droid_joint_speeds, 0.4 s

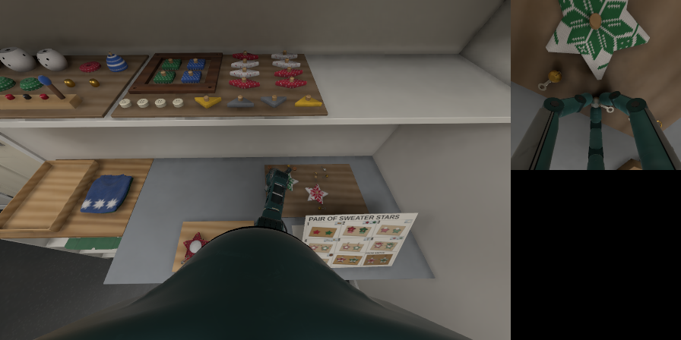R joints 14 23 59 15 -44 156, 556 -97 23, 0 0 -100, -100 -4 0, 13, tips 0 -15 152, 13 8 152, -13 7 152. Torso joints 795. Base. Camera 101 0 878, 56 0 -83, 1 -100 0

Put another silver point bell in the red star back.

[0.00, -0.03, 0.18, -0.04, -0.14, 0.05, 1.00, 0.000, 0.006, -0.003, -0.007, -0.004, -0.003, 0.007, -0.003, -0.003, 0.000, 0.000, 0.000, 0.000]
